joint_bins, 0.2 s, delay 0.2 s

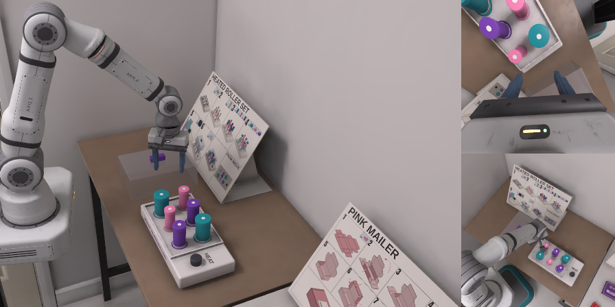R joints -5 11 123 0 46 -68, 465 37 166, 0 0 -100, -96 29 0, 66. Torso joints 524. Base. Camera 349 -1252 1085, 19 81 -56, 98 -19 5

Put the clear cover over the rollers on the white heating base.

109 132 127 130 124 116 153 128 128 128 128
